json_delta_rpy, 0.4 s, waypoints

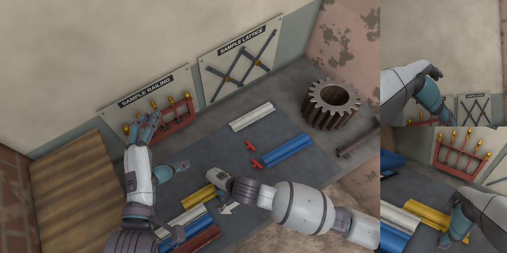R 602 69 41, -5 22 -97, 97 24 1, 41, tips 21 16 148, 22 100 149, 9 54 89. L 613 139 527, 62 -57 -54, -75 -23 -62, 119, tips 21 14 152, 30 -130 154, 6 -130 154. Camera 333 84 1017, 52 -1 -85, -28 -95 -16

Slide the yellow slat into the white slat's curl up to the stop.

{"right": {"position": {"x": 3.2, "y": -111.8, "z": -0.1}, "rotation": {"roll": 18.3, "pitch": 12.8, "yaw": 7.4}, "thumb": {"thumb_x": 0.8, "thumb_y": -0.3, "thumb_z": 1.4}, "index": {"index_x": -0.3, "index_y": 1.1, "index_z": 1.4}, "middle": {"middle_x": 0.0, "middle_y": 0.0, "middle_z": 2.6}}, "left": {"position": {"x": 0.2, "y": -1.8, "z": -0.4}, "rotation": {"roll": 0.2, "pitch": 0.3, "yaw": -0.1}, "thumb": {"thumb_x": -0.2, "thumb_y": -0.1, "thumb_z": 0.0}, "index": {"index_x": 0.0, "index_y": 0.2, "index_z": 0.1}, "middle": {"middle_x": 0.0, "middle_y": 0.2, "middle_z": 0.0}}}
